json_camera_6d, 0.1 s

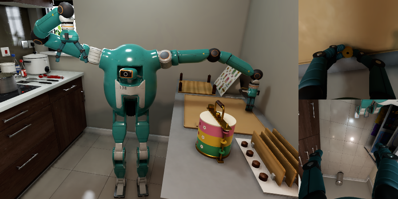R -408 -212 967, -3 93 36, 100 0 8, 126, tips 0 -75 146, 12 74 147, -12 74 147. L 686 59 1267, -3 93 36, 39 -32 86, 20, tips 0 19 146, 12 -16 147, -12 -19 146. Base. Camera 519, 3 -93 -36
{"right": {"position": [-0.408, -0.212, 0.967], "rotation": [-0.076, -0.364, 0.928, 0.997, 0.000, 0.082], "gripper": 0.126, "thumb": [0.000, -0.075, 0.146], "index": [0.012, 0.074, 0.147], "middle": [-0.012, 0.074, 0.147]}, "left": {"position": [0.686, 0.059, 1.267], "rotation": [-0.919, -0.168, 0.357, 0.394, -0.324, 0.860], "gripper": 0.020, "thumb": [0.000, 0.019, 0.146], "index": [0.012, -0.016, 0.147], "middle": [-0.012, -0.019, 0.146]}, "base": [0.000, 0.000, 0.000]}

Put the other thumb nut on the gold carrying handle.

{"right": {"position": [-0.408, -0.212, 0.967], "rotation": [-0.076, -0.364, 0.928, 0.997, 0.000, 0.082], "gripper": 0.126, "thumb": [0.000, -0.075, 0.146], "index": [0.012, 0.074, 0.147], "middle": [-0.012, 0.074, 0.147]}, "left": {"position": [0.686, 0.057, 1.267], "rotation": [-0.919, -0.168, 0.357, 0.394, -0.324, 0.860], "gripper": 0.004, "thumb": [0.000, 0.011, 0.143], "index": [0.012, -0.010, 0.145], "middle": [-0.012, -0.015, 0.145]}, "base": [0.000, 0.000, 0.000]}
